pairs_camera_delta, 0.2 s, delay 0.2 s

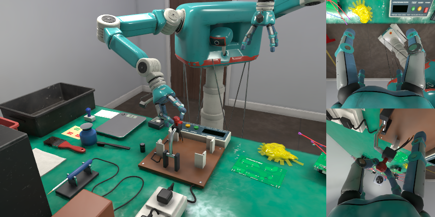R 42 38 858, 44 88 -18, 85 -34 40, 20, tips 0 -14 122, 85 0 117, 0 19 122, -85 0 117. L 371 -242 946, 3 91 42, -96 15 -24, 126, tips 0 73 123, 73 0 123, 0 -73 123, -73 0 123. Camera 592, -3 -91 -42

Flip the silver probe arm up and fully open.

R: position x=-21 y=+10 z=-38 rotation rx=+2.4 ry=+9.6 rz=-13.0 grip=-15 thumb thumb_x=+0 thumb_y=+8 thumb_z=-4 index index_x=+1 index_y=+0 index_z=+0 middle middle_x=+0 middle_y=-12 middle_z=-5 ring ring_x=-1 ring_y=+0 ring_z=+0 | L: position x=+0 y=+0 z=+0
